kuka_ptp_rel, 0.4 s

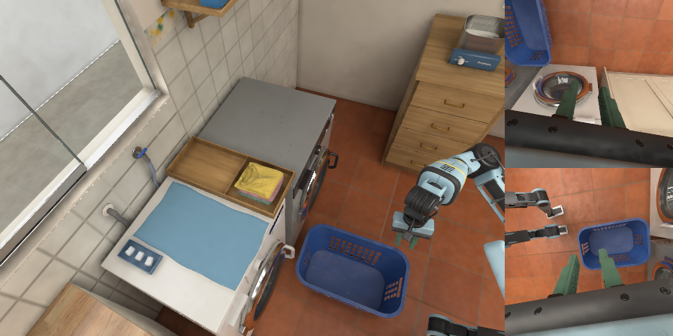R joints 143 52 -91 111 -62 90 -28, 448 -199 997, -8 24 -97, 100 0 -8, 31. L joints 152 45 -97 115 103 -90 54, 477 190 1009, 21 0 -98, 25 97 5, 31. Torso joints 325. Base. Camera 700 301 2023, 28 -51 -82, -93 -35 -10

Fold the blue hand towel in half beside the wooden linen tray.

R: PTP_REL {A1 -0.03, A2 0.08, A3 0.00, A4 -0.01, A5 -0.01, A6 0.01, A7 -0.08}
L: PTP_REL {A1 0.00, A2 -0.10, A3 0.00, A4 -0.05, A5 0.01, A6 -0.01, A7 0.05}
SET_base({forward 27.1, left 56.7, turn_left -1.53})
